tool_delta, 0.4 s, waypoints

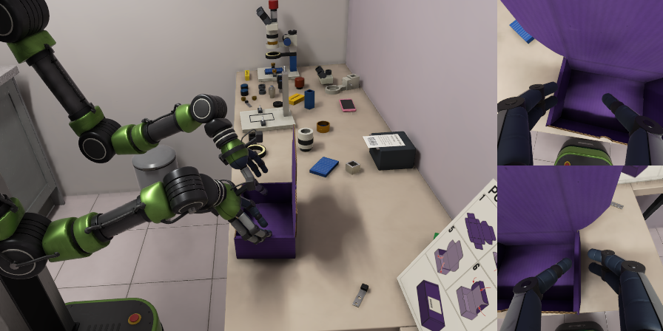R -16 618 701, 64 77 0, 0 0 -100, 23, tips 0 -21 145, 12 20 147, -12 20 147. L -12 603 878, 52 85 10, 5 9 -99, 65, tips 0 42 145, 12 -41 147, -12 -41 147. Base. Camera 1482, -4 53 84, 100 8 0

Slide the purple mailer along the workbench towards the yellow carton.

R489491543495500506499t500500500i500500500m500499500 L489464496504496488504t500502500i500498500m500498500 B500500500
